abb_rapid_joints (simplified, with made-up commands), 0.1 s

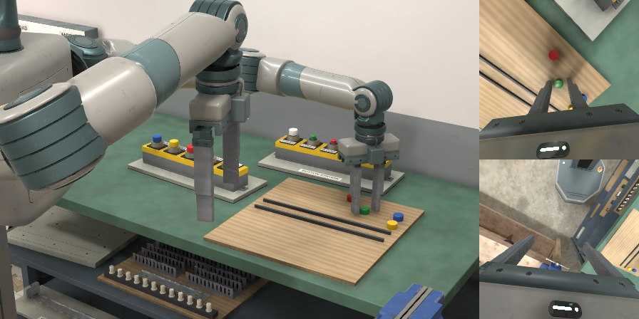R joints 113 39 -87 115 -66 98 -102, 495 -166 311, 0 0 -100, 0 100 0, 128. L joints 72 53 -74 81 79 -90 -32, 664 439 25, 0 0 -100, 85 52 0, 39. Torso joints 706. Base. Camera 807 -1221 820, -24 89 -38, 97 25 0
T_ROB_R: MoveAbsJ [113.4,39.2,-87.2,115.3,-66.0,97.8,-101.8], v10, fine, tool0;
T_ROB_R: g_MoveTo 128.0;
T_ROB_L: MoveAbsJ [72.2,52.7,-74.0,81.0,79.1,-89.7,-31.9], v10, fine, tool0;
T_ROB_L: g_MoveTo 39.0;
Set_torso [706.3];
Set_base [0.0,0.0,0.0];

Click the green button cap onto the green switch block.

T_ROB_L: MoveAbsJ [72.0,52.8,-74.0,81.2,79.0,-89.5,-31.8], v20, fine, tool0;
Set_base [0.0,-0.1,0.0];
